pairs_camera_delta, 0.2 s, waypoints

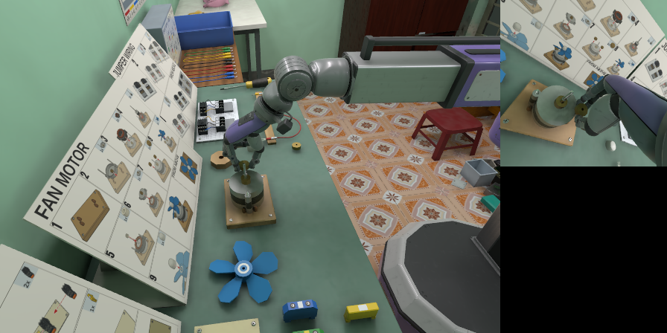R -14 -5 705, 8 76 64, -99 0 13, 17, tips 13 31 122, 24 64 123, 6 63 122, -8 30 74, -17 31 66. Base. Camera 538, -7 -76 -65

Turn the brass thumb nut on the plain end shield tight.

position x=-1 y=+0 z=-2 rotation rx=+2.5 ry=+21.2 rz=+18.9 grip=-15 thumb thumb_x=+5 thumb_y=+16 thumb_z=-5 index index_x=-2 index_y=-9 index_z=-2 middle middle_x=+0 middle_y=-7 middle_z=-2 ring ring_x=+0 ring_y=-1 ring_z=-4 little little_x=+1 little_y=-1 little_z=-4 | base forward=+0 left=+0 turn_left=+0.0
